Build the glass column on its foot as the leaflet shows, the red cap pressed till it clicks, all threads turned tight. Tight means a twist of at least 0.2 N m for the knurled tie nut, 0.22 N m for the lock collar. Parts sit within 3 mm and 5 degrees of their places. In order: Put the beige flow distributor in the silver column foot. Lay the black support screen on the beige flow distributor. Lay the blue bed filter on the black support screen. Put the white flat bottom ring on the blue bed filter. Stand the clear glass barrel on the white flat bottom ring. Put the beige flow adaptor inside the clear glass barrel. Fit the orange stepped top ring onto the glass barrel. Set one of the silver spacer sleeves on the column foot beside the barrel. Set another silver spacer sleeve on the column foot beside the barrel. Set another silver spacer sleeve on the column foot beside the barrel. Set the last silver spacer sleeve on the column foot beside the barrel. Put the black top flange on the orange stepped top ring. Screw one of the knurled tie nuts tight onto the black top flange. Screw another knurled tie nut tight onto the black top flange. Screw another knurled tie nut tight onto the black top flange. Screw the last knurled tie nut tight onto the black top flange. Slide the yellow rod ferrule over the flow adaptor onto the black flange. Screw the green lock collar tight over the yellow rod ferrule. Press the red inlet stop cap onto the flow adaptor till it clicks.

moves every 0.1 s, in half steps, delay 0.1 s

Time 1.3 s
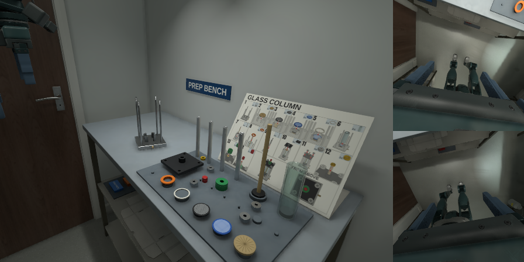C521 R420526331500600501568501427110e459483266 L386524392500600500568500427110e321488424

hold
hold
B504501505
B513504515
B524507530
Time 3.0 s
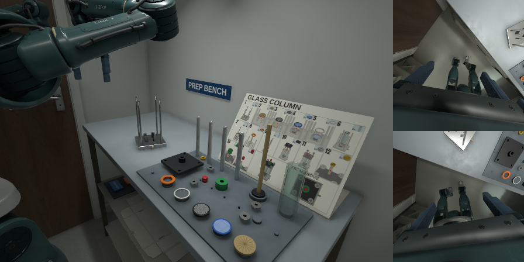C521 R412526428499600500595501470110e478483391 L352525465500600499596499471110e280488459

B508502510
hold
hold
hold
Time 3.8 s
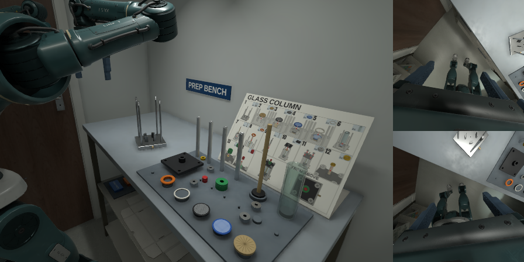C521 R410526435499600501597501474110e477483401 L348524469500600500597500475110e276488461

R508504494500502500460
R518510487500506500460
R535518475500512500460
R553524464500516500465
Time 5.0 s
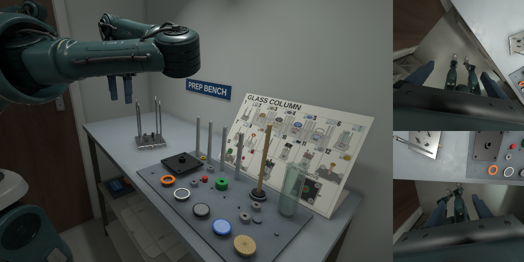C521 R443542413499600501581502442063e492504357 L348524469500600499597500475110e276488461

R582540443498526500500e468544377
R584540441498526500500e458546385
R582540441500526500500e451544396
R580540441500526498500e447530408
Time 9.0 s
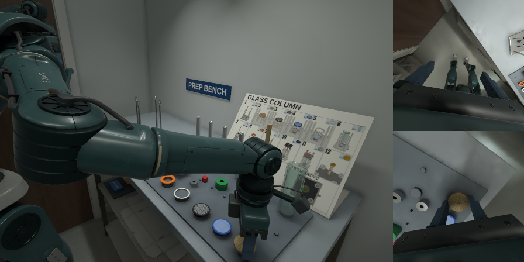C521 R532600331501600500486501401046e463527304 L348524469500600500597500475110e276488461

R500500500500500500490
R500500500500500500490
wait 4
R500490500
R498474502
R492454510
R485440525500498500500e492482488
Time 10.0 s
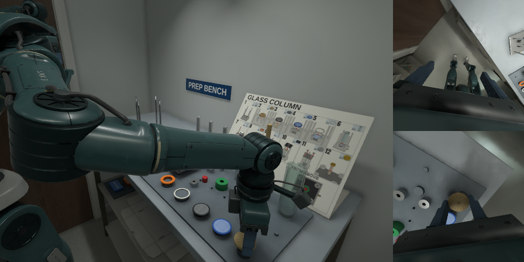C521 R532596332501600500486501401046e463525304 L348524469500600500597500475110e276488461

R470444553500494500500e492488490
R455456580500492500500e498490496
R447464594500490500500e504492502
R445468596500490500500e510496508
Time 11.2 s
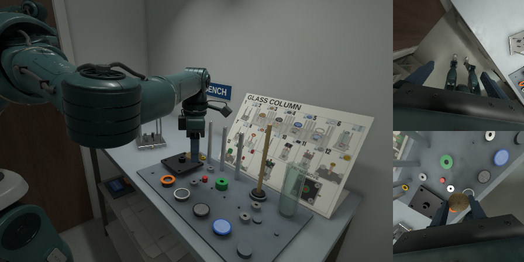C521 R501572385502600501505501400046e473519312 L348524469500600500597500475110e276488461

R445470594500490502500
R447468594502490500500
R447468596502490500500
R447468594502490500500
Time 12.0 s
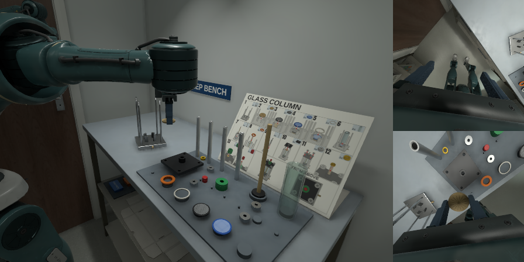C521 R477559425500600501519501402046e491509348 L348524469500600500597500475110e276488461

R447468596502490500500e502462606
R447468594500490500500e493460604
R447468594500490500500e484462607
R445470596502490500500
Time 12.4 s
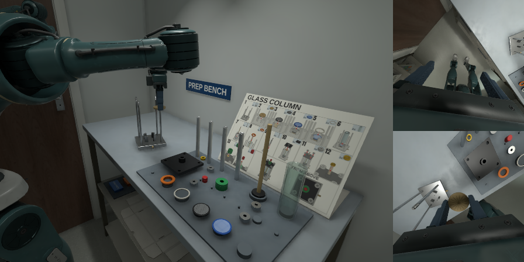C521 R466552445500600501527501404046e492501371 L348524469500600500597500475110e276488461

R447476596502490500500
R447484594502490500500
R451494586500490500500
R458500573500492500500
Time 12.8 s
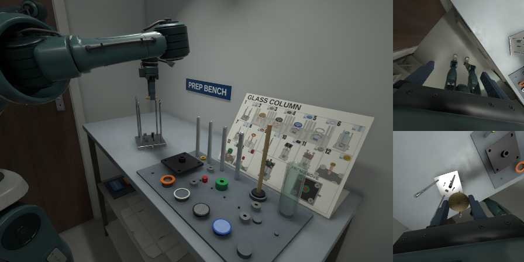C521 R454548465500600501533501406046e485496393 L348524469500600500597500475110e276488461

R472504551502494500500
R483504531
R492502514
hold
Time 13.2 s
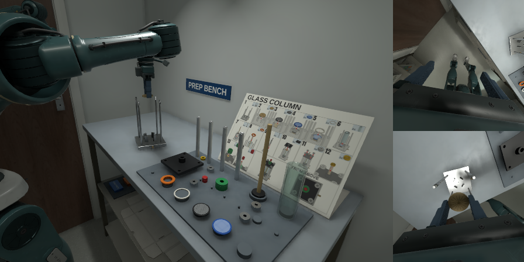C521 R448548475500600501537501407046e479495404 L348524469500600500597500475110e276488461

hold
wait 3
R502500498
hold
hold
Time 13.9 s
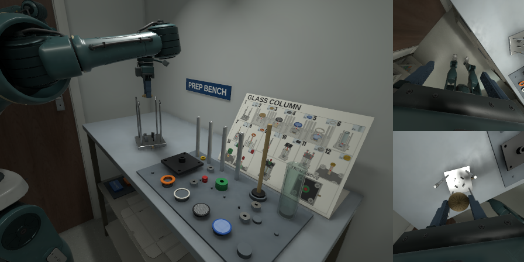C521 R448548475500600502537502407046e479495405 L348524469500600500597500475110e276488461

hold
R498510500
R498524498498498500500
R498546498
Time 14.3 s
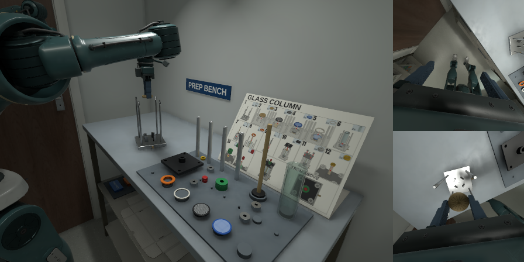C521 R448550475500600502537501407046e479495404 L348524469500600500597500475110e276488461

R498566500e502520502
R498586500e502530504
R500600500e500534506
R500606498
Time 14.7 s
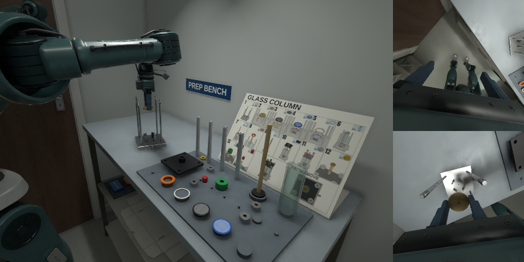C521 R448565475500600501538501407046e479500405 L348524469500600500597500475110e276488461

R500604500
R500592500
R500578500
R500554500
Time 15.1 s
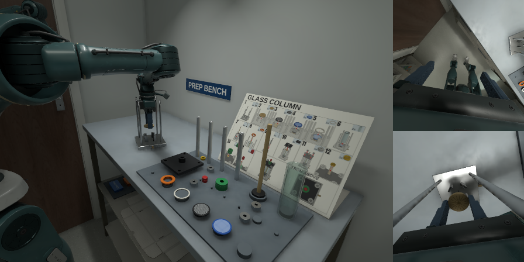C521 R448586475500600501538501407046e478509408 L348524469500600500597500475110e276488461

R500532500
R502514500
hold
hold
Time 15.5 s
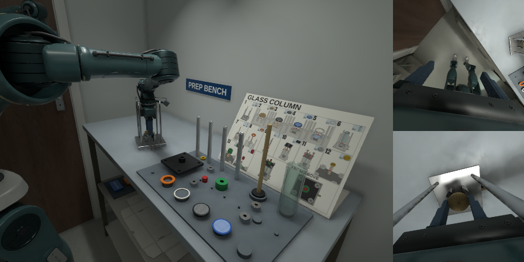C521 R448592475500600501538501407046e477512409 L348524469500600500597500475110e276488461

hold
R498500500
R498504500
R500506502
R500508502
R500508502
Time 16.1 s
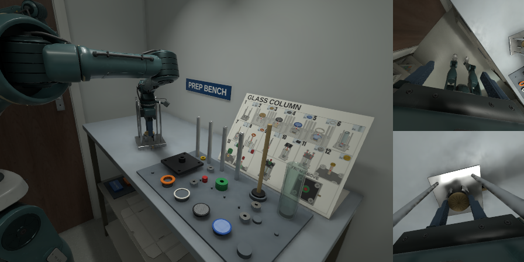C521 R448593475500600501538501407046e477513409 L348524469500600500597500475110e276488461

R500506502
R498504500
R498502498
R500502496
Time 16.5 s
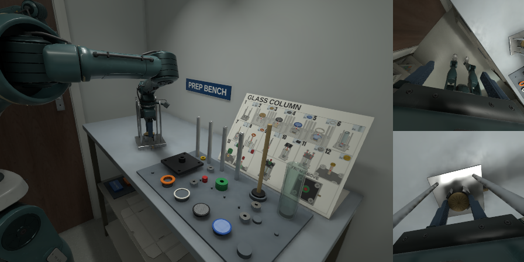C521 R448594475500600501538501407046e477514409 L348524469500600500597500475110e276488461

R502502496
R502502498
R504502502
R502502504
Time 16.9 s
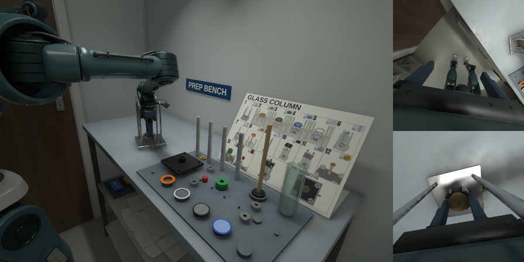C521 R448594475500600501538501407046e477514409 L348524469500600500597500475110e276488461

R498502504
R496502502
R498502500
R498504498
hold
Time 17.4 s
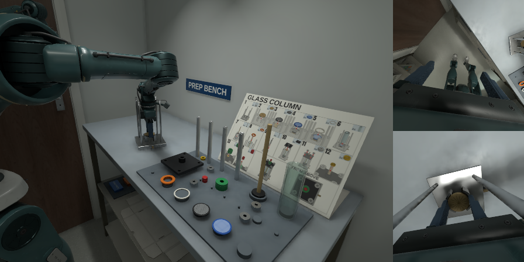C521 R448595475500600501537501407046e477514409 L348524469500600500597500475110e276488461

hold
hold
R500504500
R502510500
R502518500
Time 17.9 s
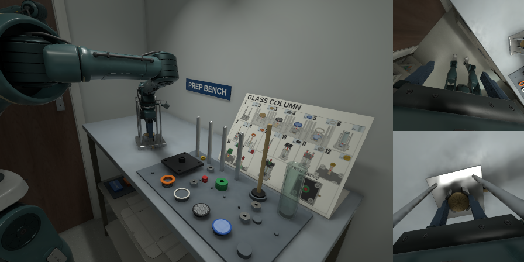C521 R448596475500600501538501407046e477514409 L348524469500600500597500475110e276488461

R502520500
R500518500
R500514502
hold
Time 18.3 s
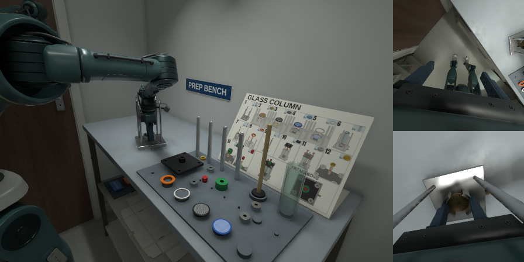C521 R448599475500600501538501407046e476516410 L348524469500600500597500475110e276488461

R500504500
hold
hold
R502500500500500500512
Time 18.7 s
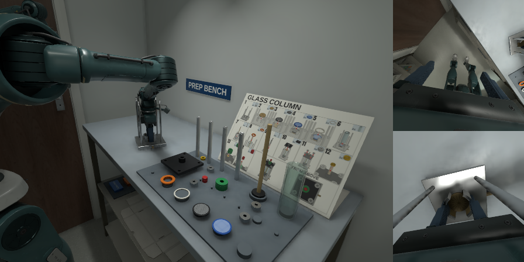C521 R448601475500600501538501407046e476517410 L348524469500600500597500475110e276488461

hold
hold
hold
R500498500
R500488500
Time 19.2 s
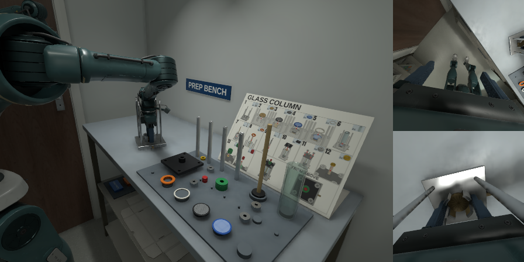C521 R448601475500600501538501407058e476517410 L348524469500600500597500475110e276488461

R500474500
R500450500
R498428500
R498408500
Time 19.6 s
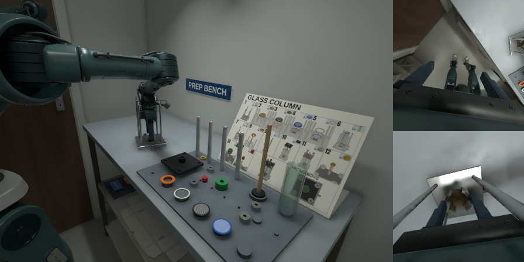C521 R448593475500600501538501407058e477514409 L348524469500600500597500475110e276488461

R500396498e510448486
R506394492
R511406478500500500504
R526442445
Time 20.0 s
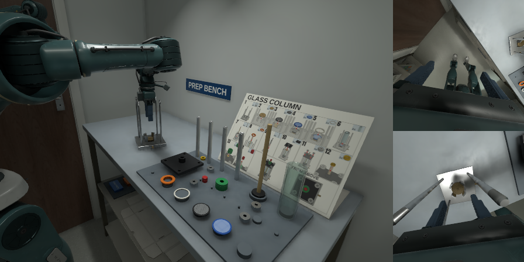C521 R449572473500600501538501407058e479504406 L348524469500600500597500475110e276488461

R543478415
R551500400
R551504400
R549512400
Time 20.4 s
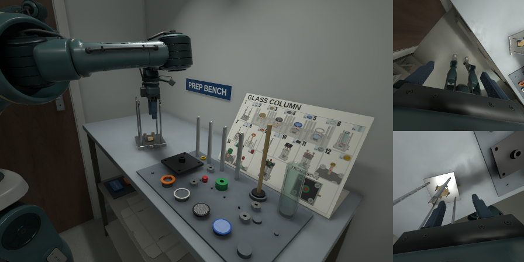C521 R458567456500600502538502407062e488502389 L348524469500600499597500475110e276488461

R549520402
R549528402
R549528402
R549528402
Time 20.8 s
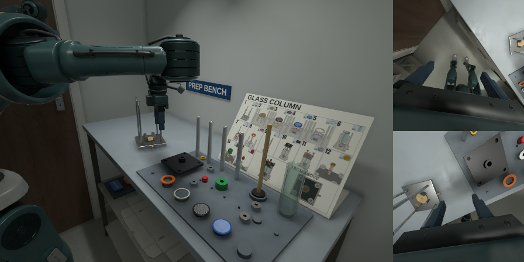C521 R469571435500600502538501407062e492506366 L348524469500600499597500475110e276488461

R549528404
R549530402
R549528402
R549528402e461520397
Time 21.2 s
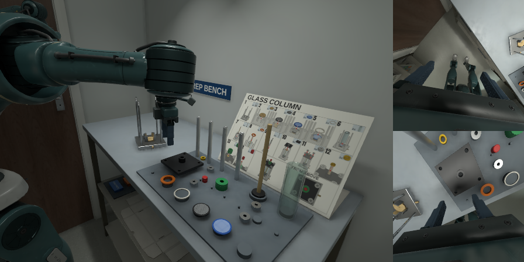C521 R479577414500600501538501407062e490510342 L348524469500600499597500475110e276488461

R549528404e457518407
R547528404e451514412
R549528402e447510418
R549528404e448506430
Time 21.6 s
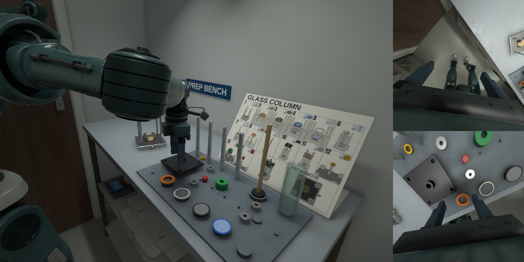C521 R490583394500600501538501407062e481514322 L348524469500600500597500475110e276488461

R551530402e450500440
R549528404e452498448
R547528404e455502455
R543524415e463504467
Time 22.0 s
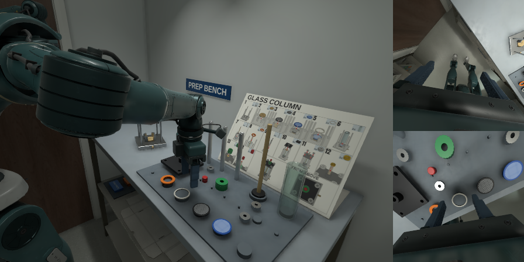C521 R501589373501600501538501407062e470514308 L348524469500600499597500475110e276488461

R538520429
R526514451
R515510467
R508504486
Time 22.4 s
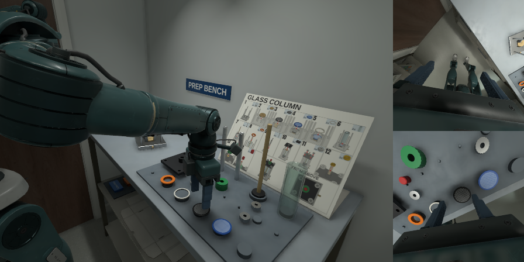C521 R508593360501600501538501407062e463515302 L348524469500600500597500475110e276488461

hold
R500500500
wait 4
R498500502
hold
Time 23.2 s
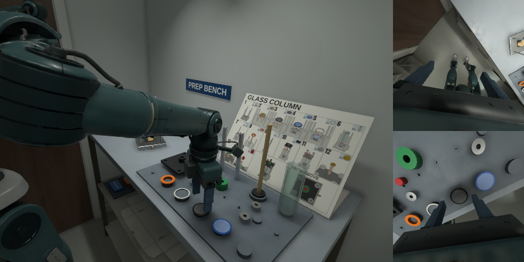C521 R508593358501600501538500407062e463514302 L348524469500600500597500475110e276488461

hold
hold
R502506500
R502514498
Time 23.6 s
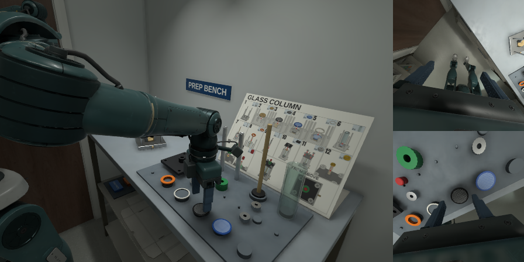C521 R508593359501600501538500407062e463514302 L348524469500600500597500475110e276488461

R502524498
R502528498e504510504
R502526498e504510504
R500518500e502506502
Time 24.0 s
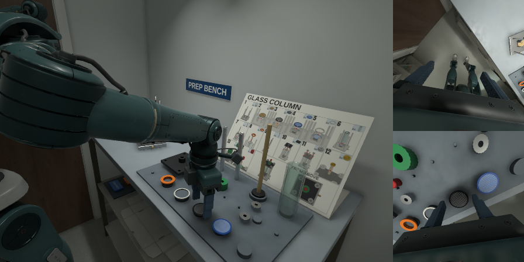C521 R508598358501600500538500407062e464515303 L348524469500600499597500475110e276488461

Re502500502
R500504500
R500502500
R500500500500502500460
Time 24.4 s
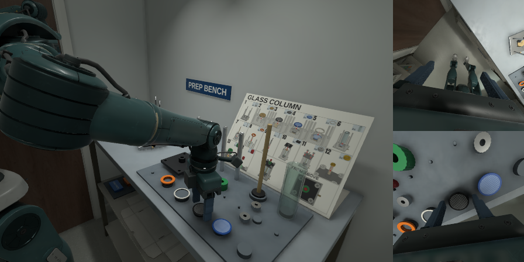C521 R508600358501600501538500407062e464516303 L348524469500600500597500475110e276488461

R500500500500502500460
R500500500500500500460
R500500500500500500460
R500500500500500500490
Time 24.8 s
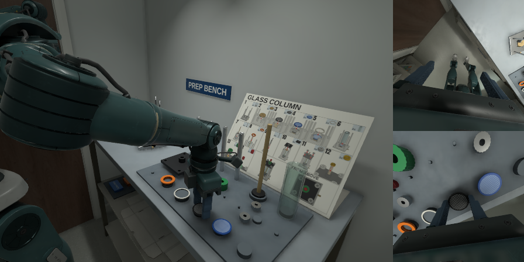C521 R508600358501600501537500407046e464516303 L348524469500600500597500475110e276488461

R500500500500500500490
R500500500500500500490
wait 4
R500490500
R498476502
R496456506e492492492
R491442518e494492494
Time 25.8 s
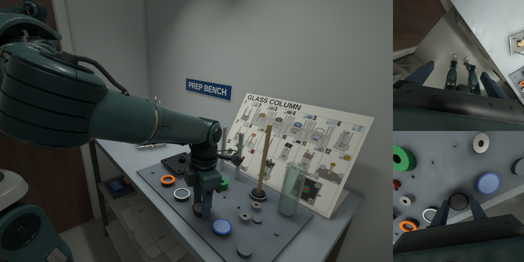C521 R508598358501600501537500407046e464515303 L348524469500600500597500475110e276488461

R477442545e506492504
R462450571e523496519
R457458587e535502531
R455460592
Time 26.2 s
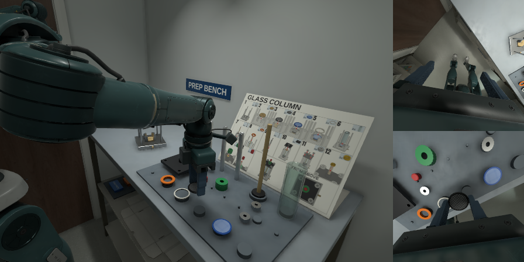C521 R503586367501600501537500407046e465514304 L348524469500600500597500475110e276488461

R455462592
R455462592
R455464590e550498562
R455462590e548502566
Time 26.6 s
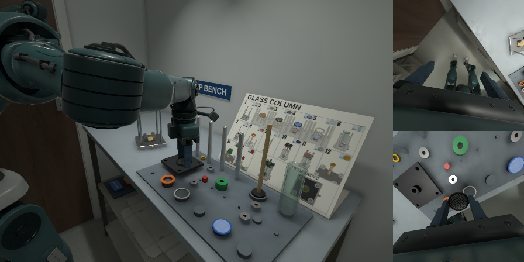C521 R494578387501600501537500407046e475513313 L348524469500600500597500475110e276488461

R453462590
R455462590
R455464590
R455462592
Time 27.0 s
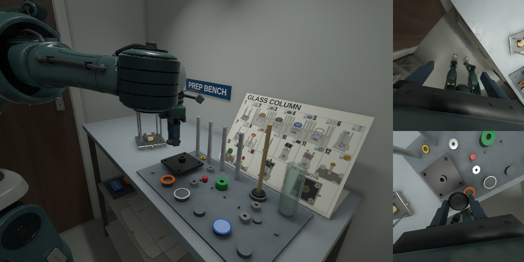C521 R484570406501600501537500407046e485512330 L348524469500600500597500475110e276488461

R455462592
R455462592
R455462590
R455462590
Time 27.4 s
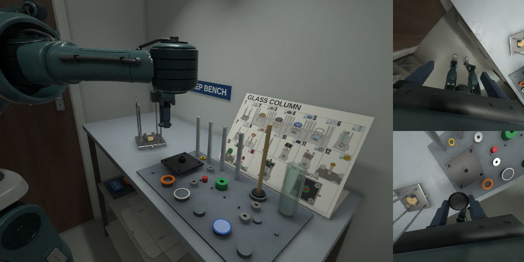C521 R474562425500600501537501407046e492508351 L348524469500600500597500475110e276488461

R455462590e498472606
R455462590
R455460592
R455464590
